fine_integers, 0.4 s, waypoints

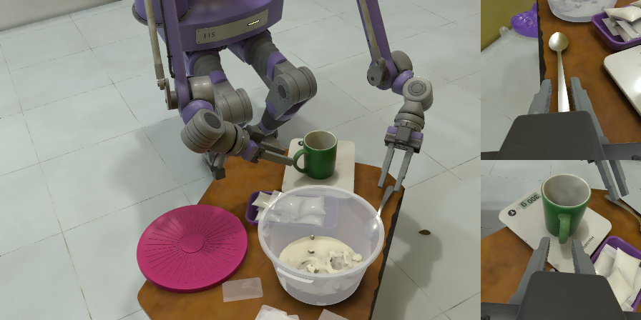R 484 -121 402, 1 79 -62, 100 -2 0, 30. L 633 73 334, 49 -69 -53, -82 -58 0, 25. Camera 1298 -587 1172, -71 31 -64, 45 89 -7
48446,-12062,40206,-17002,-16641,-8221,2950,63270,7313,33377,21457,-11115,11856,2538

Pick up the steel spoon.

48450,-12061,40209,-17002,-16643,-8220,2950,63277,7310,30999,21456,-11113,11854,2538
